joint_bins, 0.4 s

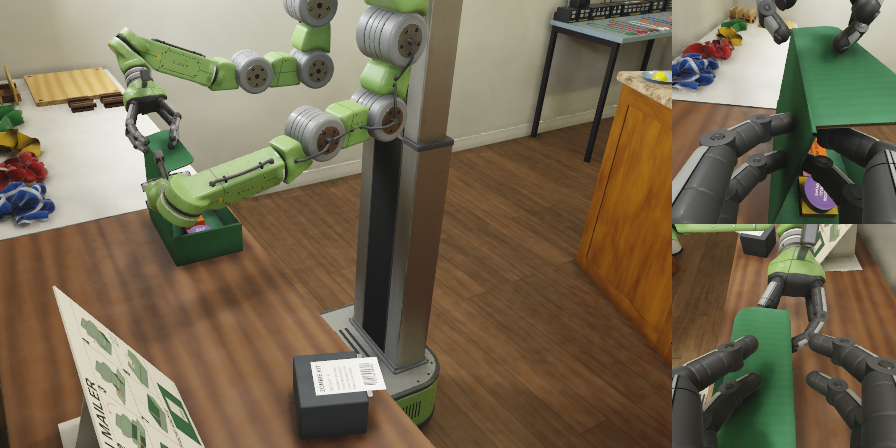R joints -1 -1 80 34 101 -131 66, 544 2 265, 0 78 -63, 100 1 1, 41, tips 19 -28 146, 18 28 146, -18 27 147, -18 -29 146. L joints 12 9 66 9 114 -127 43, 559 64 182, -4 -94 -34, -99 0 12, 3, tips 18 21 144, 18 2 140, -18 -3 143, -18 14 144. Torso joints 716. Base. Camera 798 1304 800, -41 -76 -50, -89 46 3

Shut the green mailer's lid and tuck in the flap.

128 127 128 129 127 129 127 83 128 128 128 128 128 128 128 128 128 128 128 128 130 107 143 144 124 133 111 0 128 142 133 128 116 135 128 107 142 128 148 140 128 128 128 128
